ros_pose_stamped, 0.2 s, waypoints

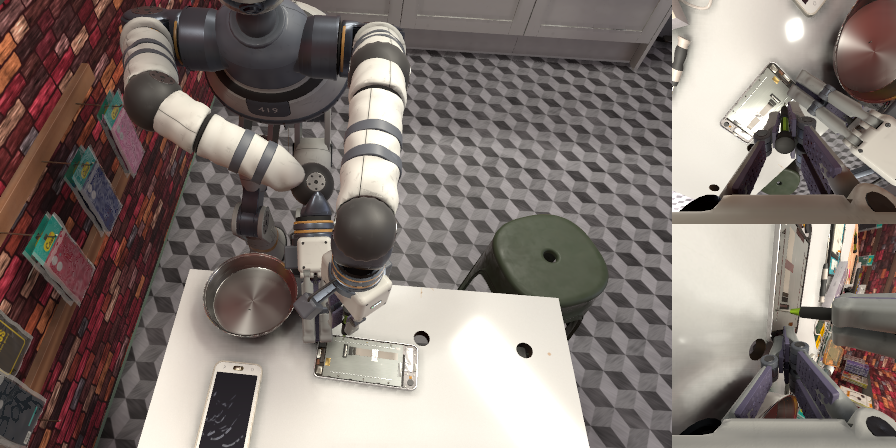R 579 156 23, 82 11 -55, 55 8 83, 0. L 584 201 87, -1 -4 -100, -76 -65 4, 10. Camera 891 196 745, -59 -3 -81, -8 100 2
right_pose: {position: {x: 0.5792, y: 0.1559, z: 0.0234}, orientation: {x: 0.579, y: 0.665, z: 0.355, w: 0.311}}
right_gripper: {position: 0.0000}
left_pose: {position: {x: 0.5842, y: 0.2009, z: 0.0872}, orientation: {x: 0.909, y: -0.417, z: 0.004, w: 0.021}}
left_gripper: {position: 0.0101}

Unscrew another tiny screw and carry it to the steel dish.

right_pose: {position: {x: 0.5792, y: 0.1560, z: 0.0204}, orientation: {x: 0.580, y: 0.668, z: 0.350, w: 0.308}}
left_pose: {position: {x: 0.5847, y: 0.2017, z: 0.0893}, orientation: {x: 0.933, y: -0.359, z: 0.001, w: 0.024}}
left_gripper: {position: 0.0003}
